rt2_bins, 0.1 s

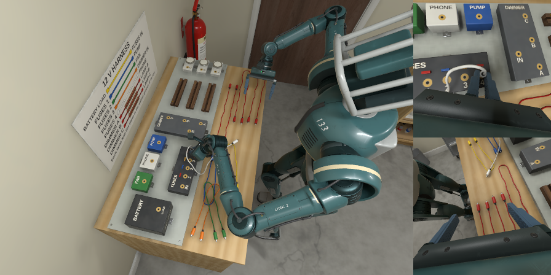R 305 -274 150, 4 62 -79, 100 -8 -2, 110. L 546 57 71, 53 -19 -83, -34 -94 0, 12. Base. Camera 386 553 1019, 10 -52 -85, -98 -21 1

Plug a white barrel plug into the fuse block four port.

0 128 128 128 128 128 128 0 128 128 126 128 128 128 255 128 128 128
